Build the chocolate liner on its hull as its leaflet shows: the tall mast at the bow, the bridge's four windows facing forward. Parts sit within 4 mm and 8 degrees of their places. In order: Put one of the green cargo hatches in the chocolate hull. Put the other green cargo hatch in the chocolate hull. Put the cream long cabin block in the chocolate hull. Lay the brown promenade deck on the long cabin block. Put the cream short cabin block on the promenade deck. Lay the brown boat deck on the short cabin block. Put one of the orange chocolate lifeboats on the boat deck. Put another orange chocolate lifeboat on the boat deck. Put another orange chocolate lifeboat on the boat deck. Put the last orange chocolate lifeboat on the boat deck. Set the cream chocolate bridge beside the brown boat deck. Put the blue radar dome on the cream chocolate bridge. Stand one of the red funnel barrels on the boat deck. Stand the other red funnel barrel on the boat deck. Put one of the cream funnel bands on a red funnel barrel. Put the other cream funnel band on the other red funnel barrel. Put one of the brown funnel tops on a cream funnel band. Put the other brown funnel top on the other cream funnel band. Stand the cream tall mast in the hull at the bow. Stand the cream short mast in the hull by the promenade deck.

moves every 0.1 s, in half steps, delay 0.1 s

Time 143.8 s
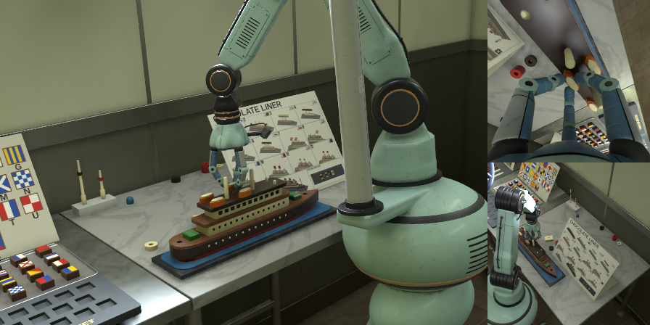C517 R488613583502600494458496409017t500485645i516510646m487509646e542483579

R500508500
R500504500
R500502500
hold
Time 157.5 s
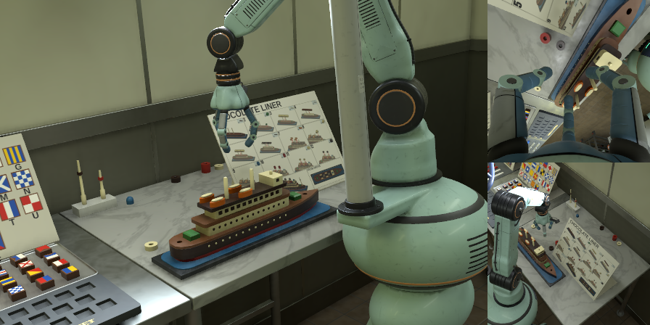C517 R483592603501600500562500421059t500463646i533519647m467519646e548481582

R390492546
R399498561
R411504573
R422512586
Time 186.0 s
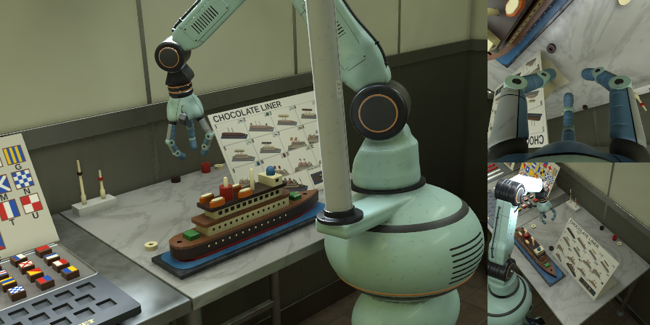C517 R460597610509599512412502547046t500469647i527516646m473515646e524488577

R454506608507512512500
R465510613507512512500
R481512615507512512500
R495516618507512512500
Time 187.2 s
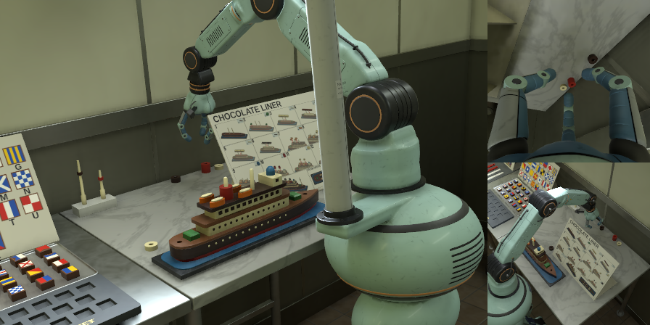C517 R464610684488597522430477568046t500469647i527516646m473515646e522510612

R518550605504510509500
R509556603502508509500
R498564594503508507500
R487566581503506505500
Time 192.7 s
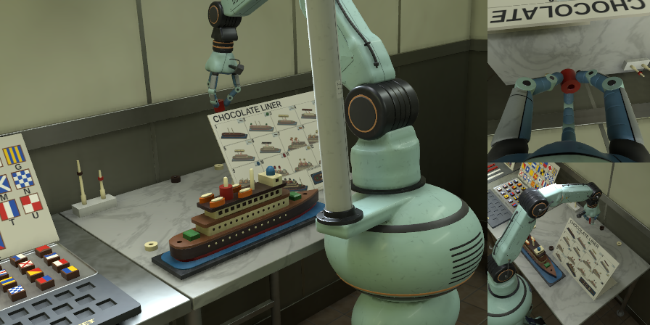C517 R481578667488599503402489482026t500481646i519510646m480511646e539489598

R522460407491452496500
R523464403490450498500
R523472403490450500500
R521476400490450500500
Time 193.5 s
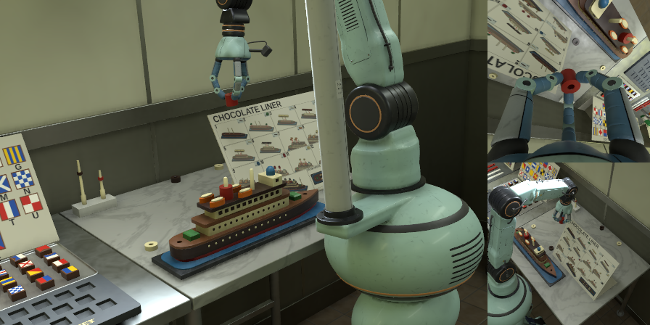C517 R491568626492599486435484426026t500481646i519510646m480511646e552477577

R521510392490456506500
R521520392490458506500
R520530398493462504500
R520544400492464506500
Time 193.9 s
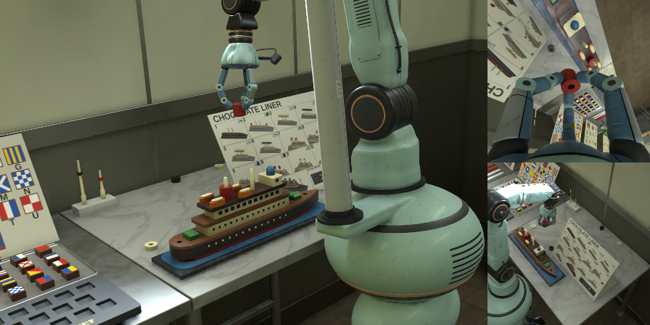C517 R496571602493597478462477410026t500482646i519510646m480512646e561474567

R517562411492468506500
R512578433495472505500
R506582456497480505500
R502576482497488503500
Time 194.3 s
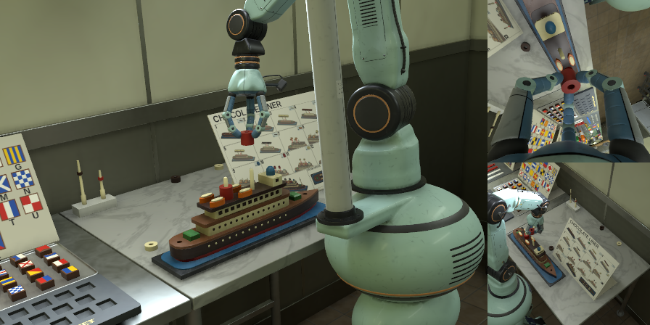C517 R499585585495596473485473405026t500482646i519510646m480512646e563473564

R501558496
R500538500
R500520500
hold
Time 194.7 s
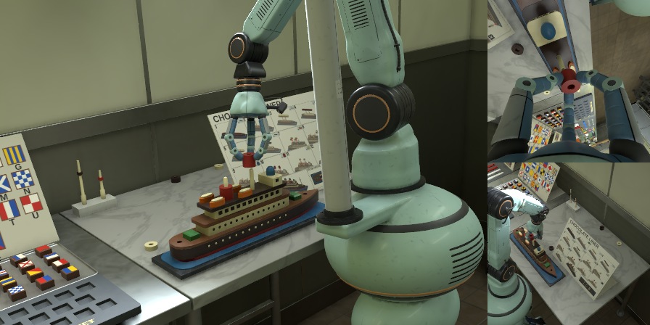C517 R499597583495596472488471405026t500482646i519510646m480512646e555475569

R500500500
Ri487496495
hold
hold
R501500502
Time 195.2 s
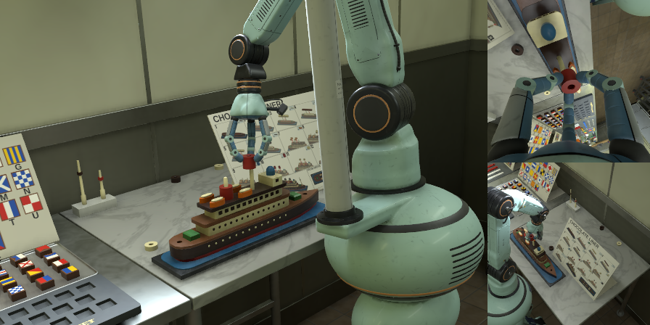C517 R499597583495596472488471405026t500482646i519511646m480512646e555475569

R503500505502500499500
R505500505
R504500507504500499500
R503502505
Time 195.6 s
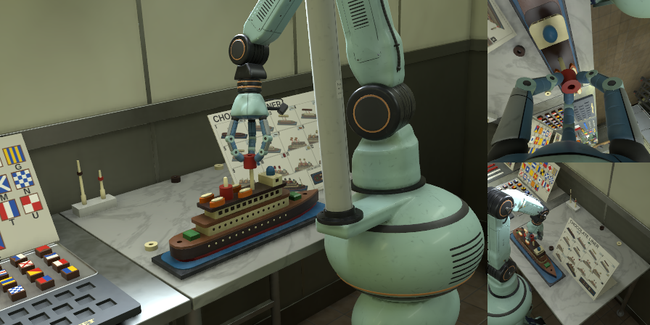C517 R500597584496596473488472405026t500482646i519511646m480512646e555475569

R501504502
R500506502m514494493
R500506502
R500506500
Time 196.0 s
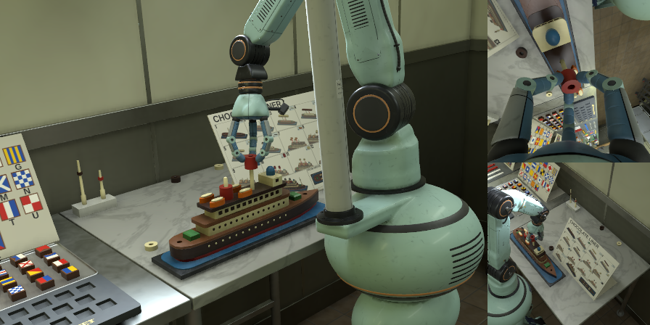C517 R500598585496597474488474404026t500482646i519511646m480512646e555475569

R500508500
R500508500
R500508500
hold
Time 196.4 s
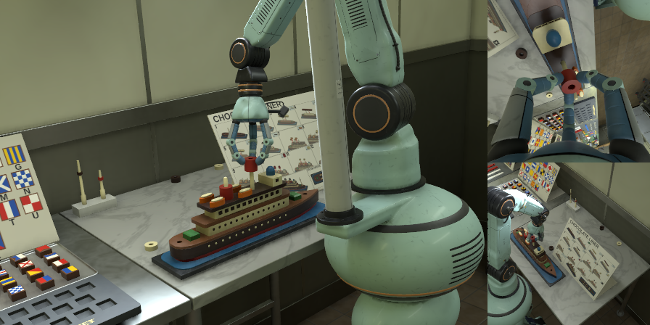C517 R500600585496597474488474404026t500482646i519511646m480512646e554475570

hold
hold
R500506500
R500514500
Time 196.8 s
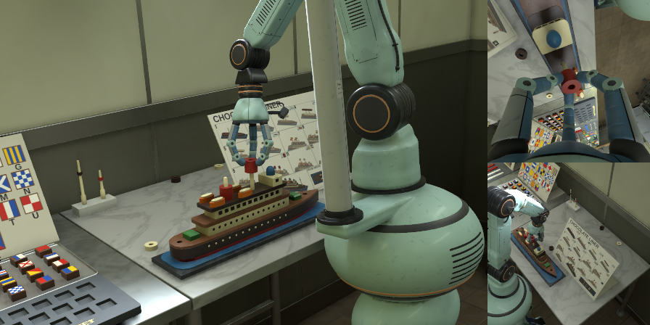C517 R500600585496597474488474404026t500482646i519511646m480512646e553475570

R500522500
R500530500
R500532500
R500532500
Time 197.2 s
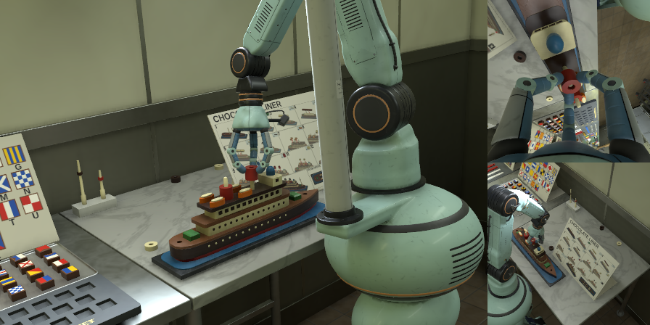C517 R500606585496596474488474404026t500482646i519511646m480512646e550477573

R500526500
R500520500
R500512500
R500506500
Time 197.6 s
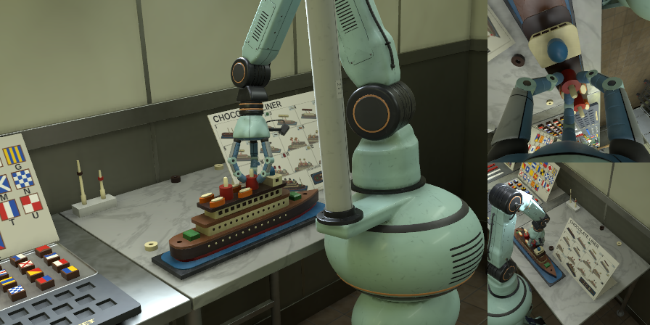C517 R500611585496597474488474404026t500482646i519511646m480512646e545478576

hold
R500502500
hold
hold
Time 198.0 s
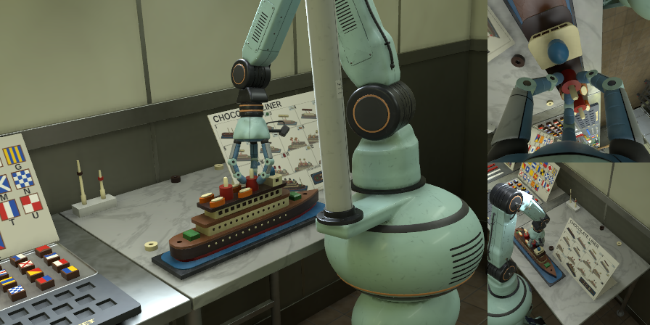C517 R500612585496597474488474404026t500482646i519512646m480512646e544479576

Rt500506498i490495496m511495496
Rt500502499i497498499m504498499
Rt500499500i501501500m499501500
Rt500497500i503502500m497502500
Rt500495500i504503500m496502500
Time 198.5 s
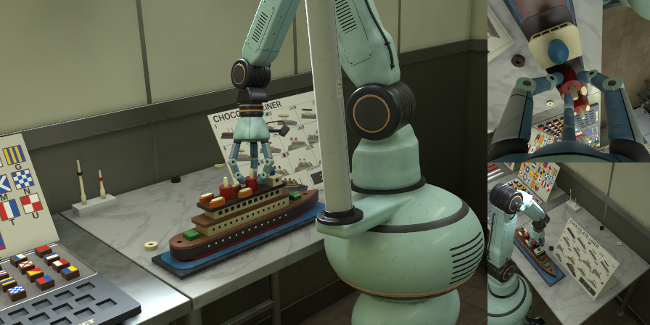C517 R500612585496597474488474404028t500481646i520512646m479513646e544479576

Rt500488500i508504500m492504500
Ri506503500m494503500
Ri504501500m498501500
R500498500
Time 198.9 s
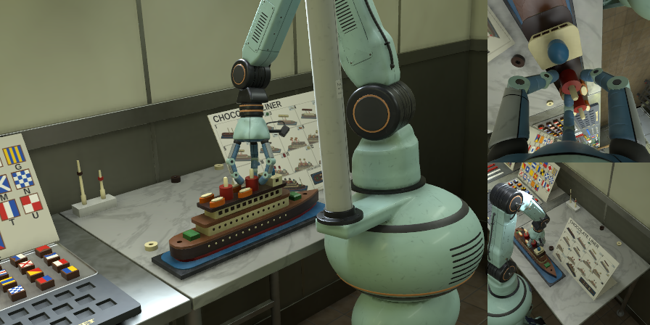C517 R500612585496597474488474404044t500471646i526515646m472516646e544479576

R500488500
R500472500
R496452499500496500500
R484436496502492500500
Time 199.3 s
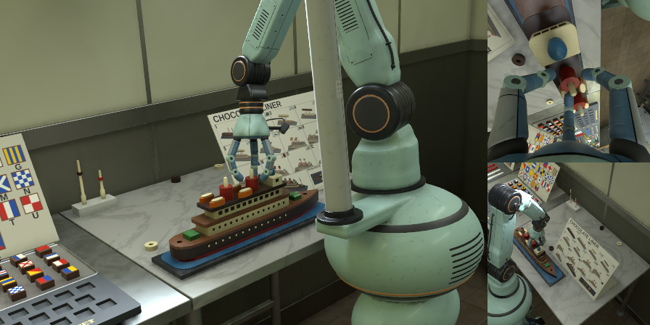C517 R500609585496597474488474404046t500469646i527515646m473516646e547478574

R455436491503488503500
R423446486503484503500
R403464483505478503500
R395484482509474504500
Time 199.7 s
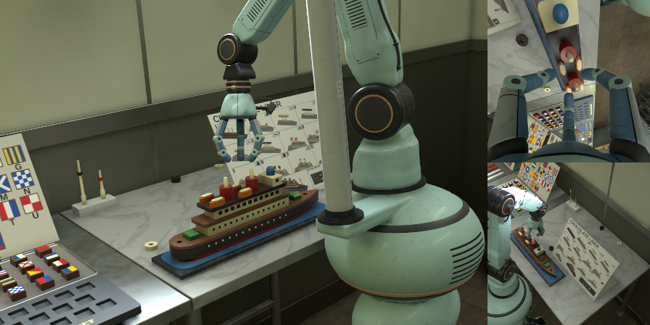C517 R488594583497597477499477403046t500469646i527515646m473516646e548476570

R392502479511472505500
R394516479511470507500
R397530482511468507500
R401544483513468505500
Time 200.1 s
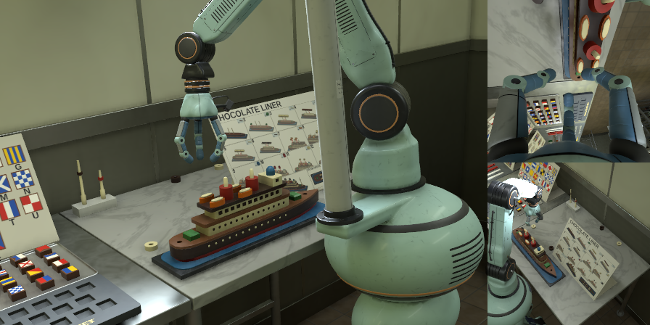C517 R467595579498599484519484403046t500469646i527515646m473516646e536481571

R410558483514468503500
R417570485512468503500
R429580487511470505500
R441590490509472504500
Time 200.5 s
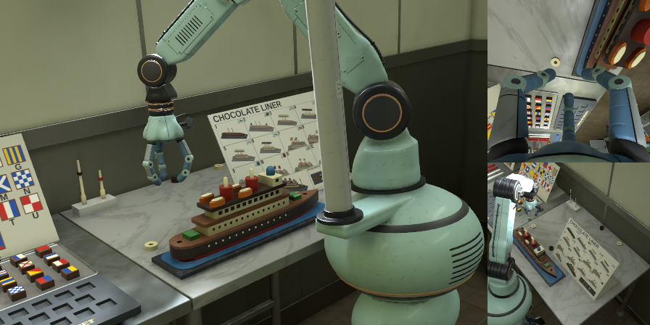C517 R447607575500600493542493410046t500469646i527515646m473516646e517492570

R457594492508476502500
R470592495508480502500
R482580498506484501500
R492562500501488502500
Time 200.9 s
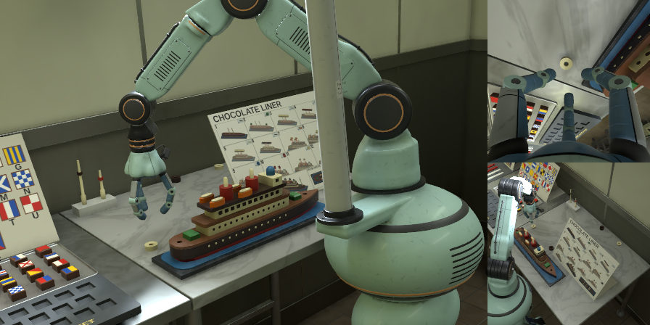C517 R437627574500600499559499419046t500469646i527515646m473516646e501505569

R498544501
R502530500500496500500
R502514500
hold
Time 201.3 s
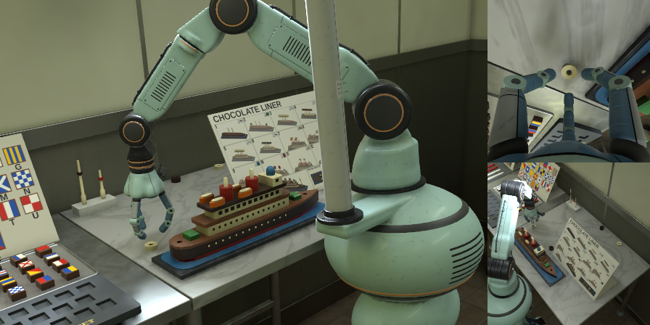C517 R436637574500600500563500423046t500469646i527515646m473516646e496511569

hold
R500500500
hold
hold
R500508500
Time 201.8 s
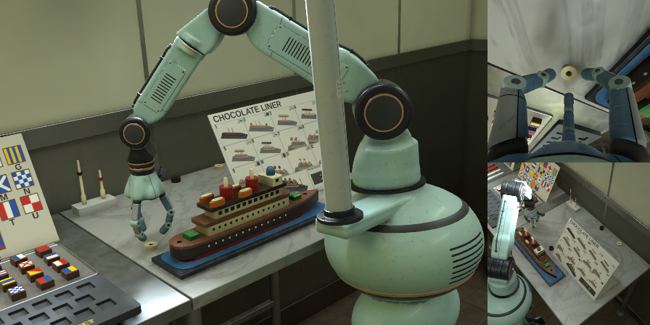C517 R436638574500600500564500423046t500469646i527515646m473516646e496512569

R502516500500500502500
R500524500
R500530500
R500530500
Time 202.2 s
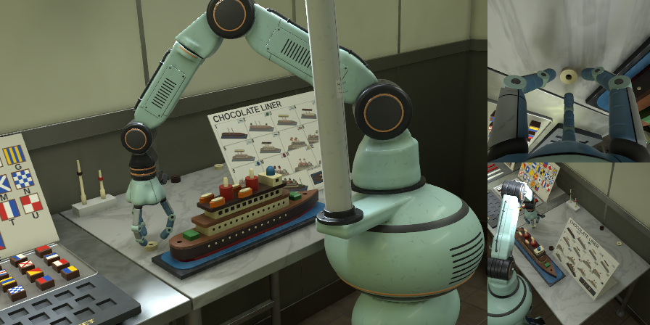C517 R436643574499600500564500423046t500469646i527515646m473516646e494514569

R500524500
R500514500
R500510500
hold
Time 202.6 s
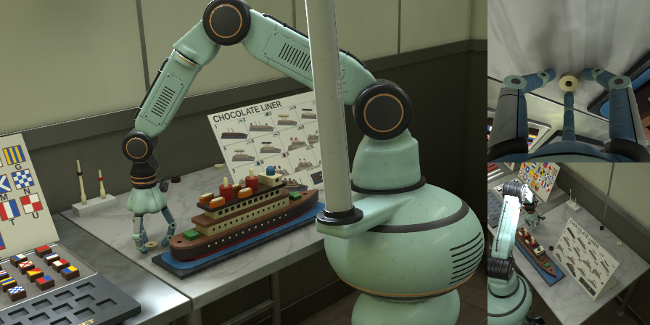C517 R436646574499600500564500423046t500469646i527515646m473516646e493517570

Ri500500501
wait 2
Rt500504499i494497499m506496499
Rt500509497i489494496m511493496
Rt500511497i486492495m513492495
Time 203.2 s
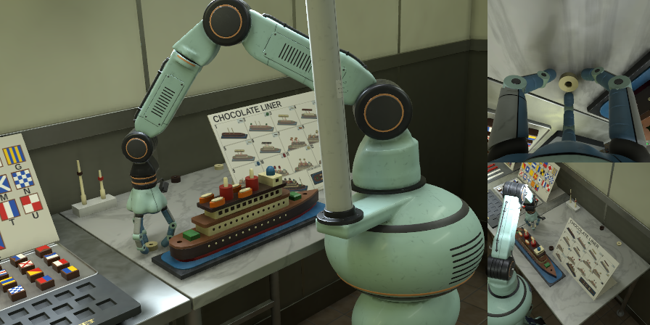C517 R436646574500600500564500423043t500470646i526515646m475514646e493517570

Rt500509498i488494496m511494496
Rt500507499i492496498m508496498
Ri493496498
R500492500
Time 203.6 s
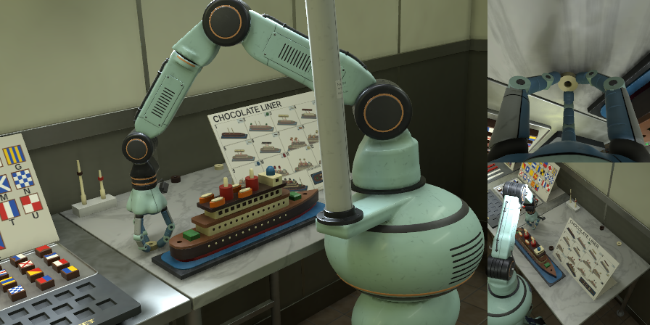C517 R436647574499600500564500423027t500477645i518511644m482510644e493517570

R500478500m508495497
R504452499i492495497
R508422500
R519400498
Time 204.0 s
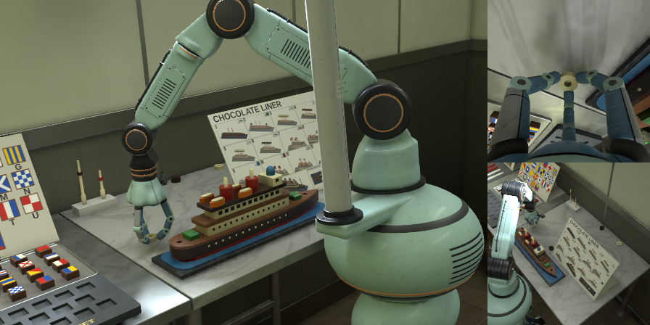C517 R436639574499600500564500423026t500477645i518510644m483510644e495513569

R531390497
R548386497
R567394495
R585408495
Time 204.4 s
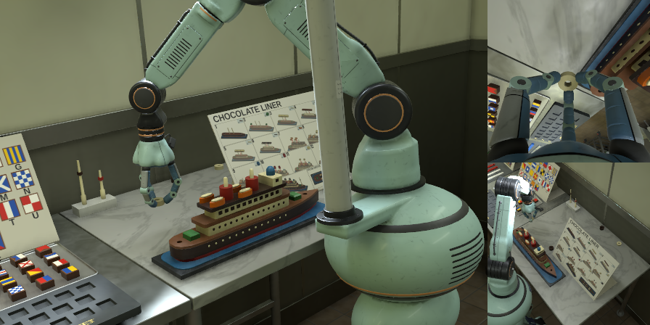C517 R445615573498600500564501423026t500477645i518510645m483510644e509497568

R600424495
R608442495
R612462494
R606480494
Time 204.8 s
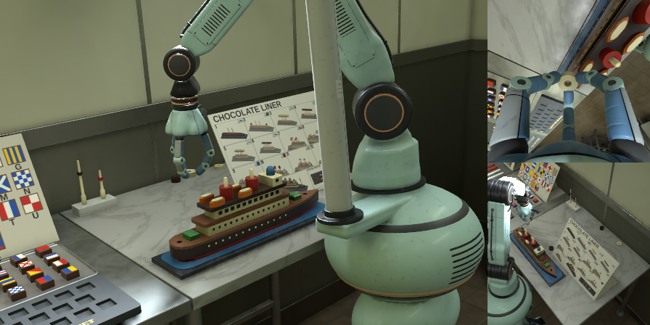C517 R470599572498600500564501423026t500477645i518510645m483510644e537479566

R589498496
R561510496
R533514498500502498500
R516512500
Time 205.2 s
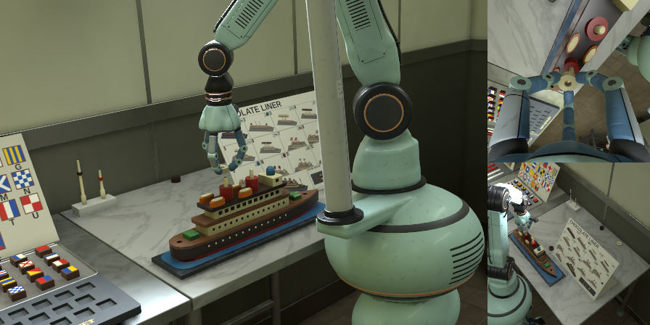C517 R484600571499600500563501423026t500477645i518510645m483510644e547476565

hold
hold
hold
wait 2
R498502500499500498500
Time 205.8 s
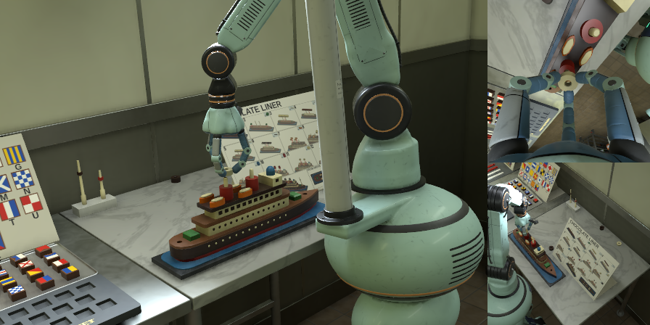C517 R485600571499600500563501422026t500477645i518510645m483510644e547476565

R496502499
R496504499
R498506500
R500508500
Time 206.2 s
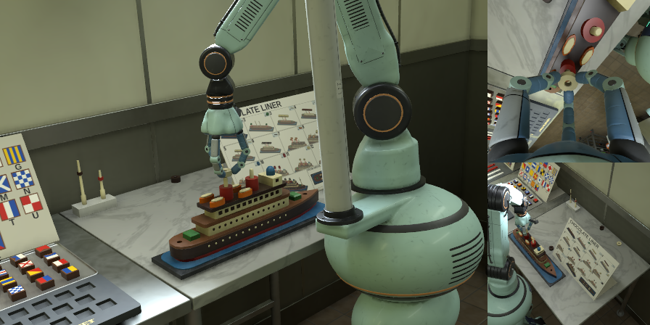C517 R484601571500600499563499422026t500477645i518510645m483510644e546476565

R500508500
R500508500
R500510500
R500514500
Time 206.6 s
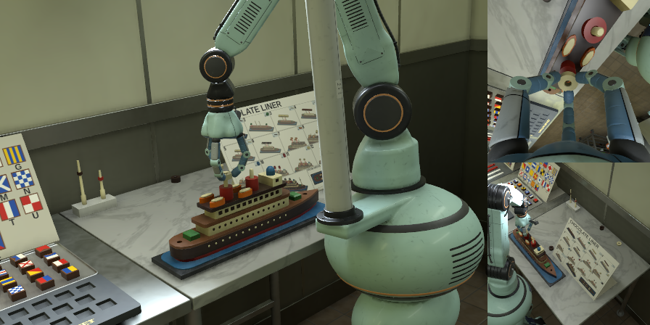C517 R484603571500600499563499422026t500477645i518510645m483510644e544477565

R500518500
R500518500
R500516500
R500512500
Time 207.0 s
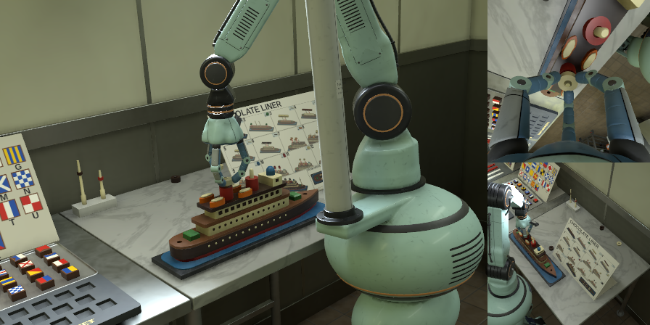C517 R484607571500600499563499422026t500477645i518510645m483510644e542478566

R500508500
R500504500
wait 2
Rt500503498i496498498m503498498
Rt500499500i499500500m501500500
Rt500498500i502501500m498501500
Rt500497500i502501500m498501500
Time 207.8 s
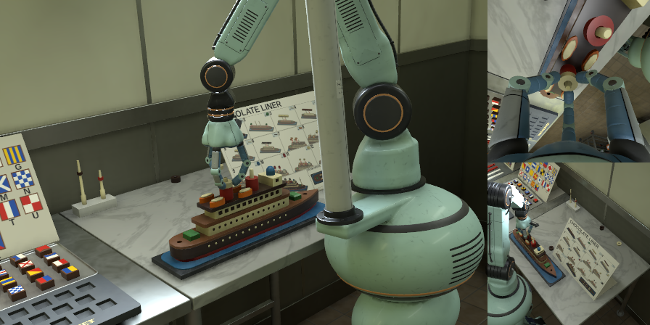C517 R484608571500600499563500422029t500476645i519511645m482510645e540478566

Rt500498500i502501500
hold
Rt500499501i503502501m497502501
R500498500t500498501i503502501m496502501
R500490500t500498501i504502501m496503501
R500478500i503502501m497502501
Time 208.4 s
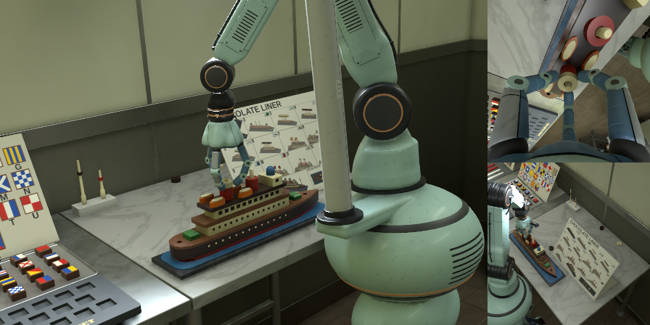C517 R484608571500600499563499422035t500473646i522512645m479512645e540478566

R497468512500502498500t500499501
R490462535500506498500m498501501
R478464560502510500500
R461472585502514500500
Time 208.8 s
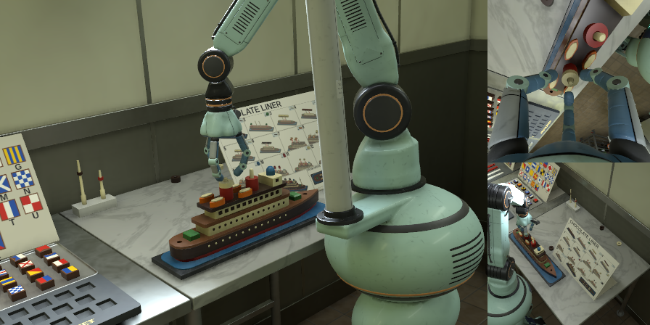C517 R483600576501600500561499421041t500471647i525514646m476514646e545477567

R450480599504516501500
R443486602505518503500
R440492599505522503500
R437496600507524504500
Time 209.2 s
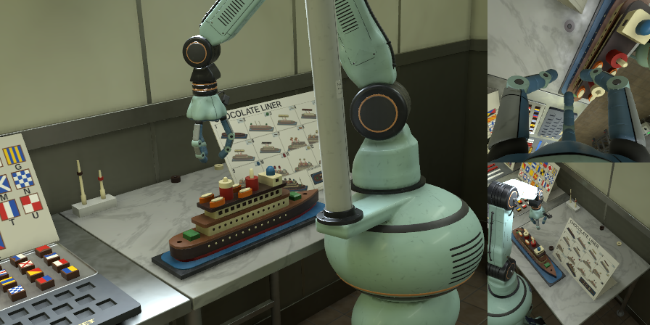C517 R473596594499600501552501414041t500471647i525514646m475515646e539480572

R439498601509524504500
R441500601509526506500
R447502603509526506500
R452504606509526506500
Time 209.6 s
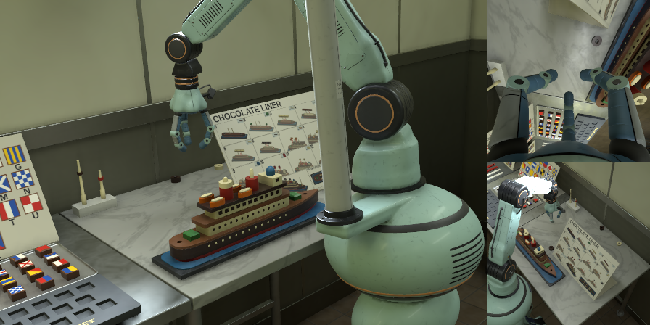C517 R458596620497600507532507405041t500471647i525514646m475515646e526489583

R460508608510528509500
R470510610510530509500
R482510611510528511500
R492514611510528511500
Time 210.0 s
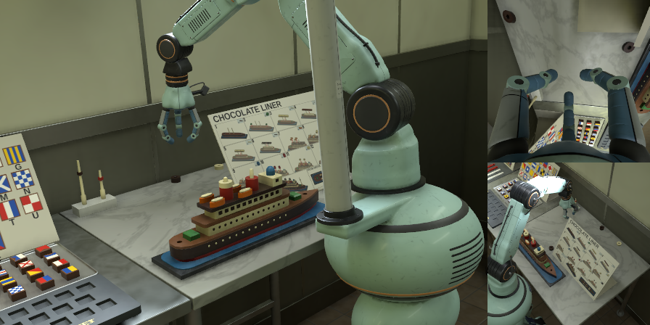C517 R451597644494599513510514402041t500471647i525514646m475514646e520498593

R504516612510528511500
R515518612510530511500
R523520610508530510500
R530524610507528512500
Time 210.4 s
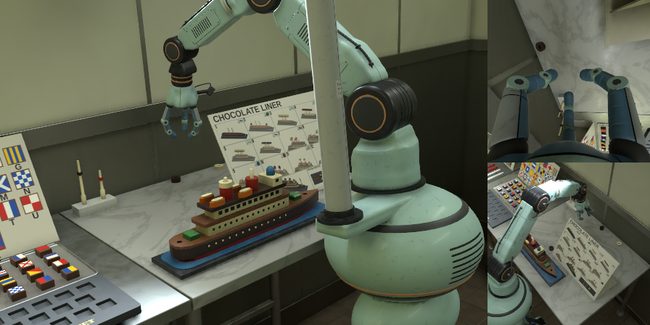C517 R452600666491598520491519402041t500471647i525514646m475514646e519504601

R534526607507526512500
R539530604507526512500
R540534602508524510500
R540538602506524510500
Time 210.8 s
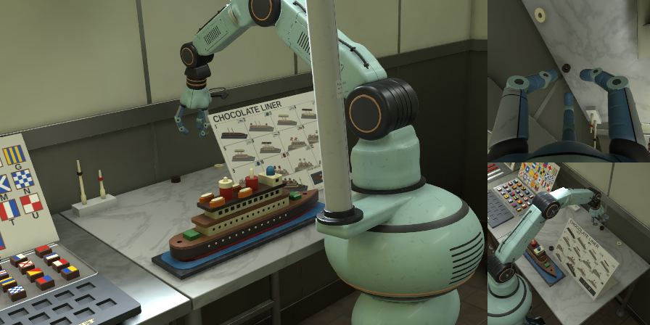C517 R460606690488596526469521407041t500471647i525514646m475514646e521512613

R538546599504524511500
R534554599504522511500
R528564591504518509500
R520574579504516507500
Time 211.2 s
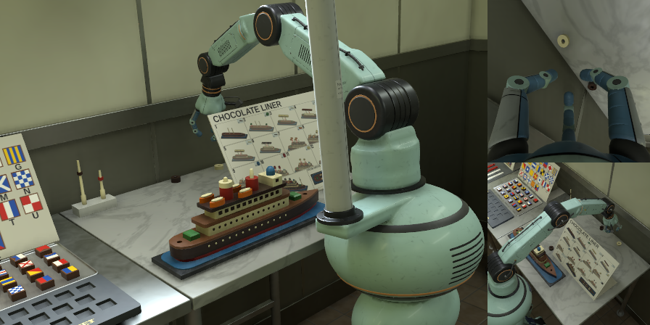C517 R468615712486594531452521415041t500471647i525514646m475514646e523526625

R511574558503514507500
R504568536501510504500
R500552518501506502500
R498538508501504502500
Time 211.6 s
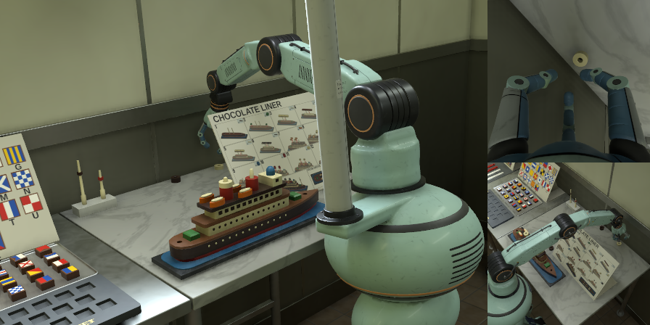C517 R472631726485593533442519420041t500471647i525514646m475514646e523546633

R499522504
R500510500
hold
hold
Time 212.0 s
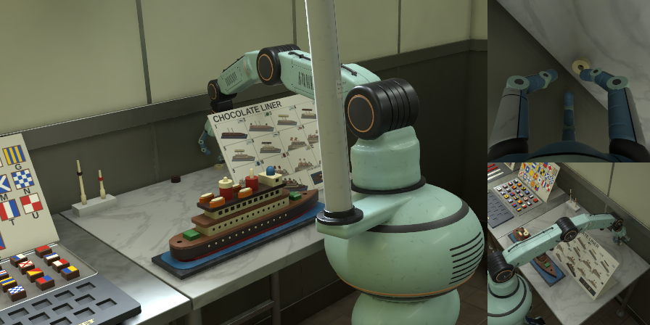C517 R472636727485593534441519422041t500471647i525514646m475514646e523551634

hold
hold
Rt500512500i490495500m510494500
hold
Rt500513500i490494500m510494500
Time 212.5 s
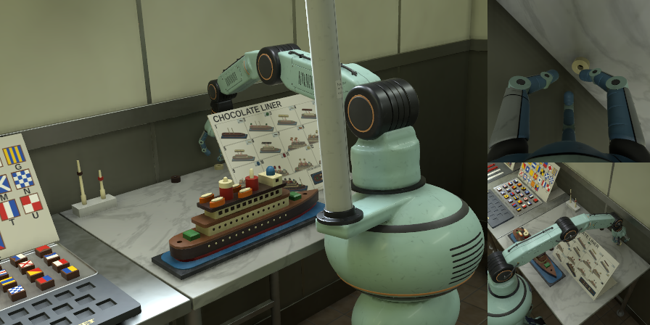C517 R471636727485593534441519422027t500480647i519511647m481511647e523550634

Rt500506500i490494500m510494500
Rt500506500i496497500m504498500
Ri496497500m505497500
Rt500504498i497498498m503498498
